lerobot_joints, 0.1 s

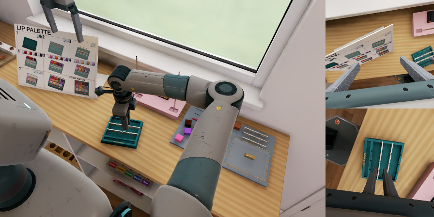R joints 90 4 -97 104 -92 83 -7, 476 102 70, 0 0 -100, 95 30 0, 18. L joints 116 58 -97 86 -77 105 -151, 604 458 317, 0 0 -100, 0 -100 0, 128. Torso joints 660. Base. Camera 42 -243 813, 60 26 -76, 45 -89 6
{"right_j1.pos": 90.3, "right_j2.pos": 3.7, "right_j3.pos": -97.3, "right_j4.pos": 104.0, "right_j5.pos": -91.8, "right_j6.pos": 82.9, "right_j7.pos": -7.0, "right_grip.pos": 14, "left_j1.pos": 116.0, "left_j2.pos": 57.7, "left_j3.pos": -97.5, "left_j4.pos": 86.0, "left_j5.pos": -77.2, "left_j6.pos": 105.3, "left_j7.pos": -150.8, "left_grip.pos": 100, "t1.pos": 659.6, "forward.pos": 0.0, "left.pos": 0.0, "turn_left.pos": 0.0}

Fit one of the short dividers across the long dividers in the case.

{"right_j1.pos": 92.0, "right_j2.pos": 11.9, "right_j3.pos": -96.2, "right_j4.pos": 107.3, "right_j5.pos": -90.0, "right_j6.pos": 83.9, "right_j7.pos": -10.2, "right_grip.pos": 14, "left_j1.pos": 116.0, "left_j2.pos": 57.7, "left_j3.pos": -97.5, "left_j4.pos": 86.0, "left_j5.pos": -77.2, "left_j6.pos": 105.4, "left_j7.pos": -150.8, "left_grip.pos": 100, "t1.pos": 659.4, "forward.pos": 0.1, "left.pos": 0.0, "turn_left.pos": 0.0}
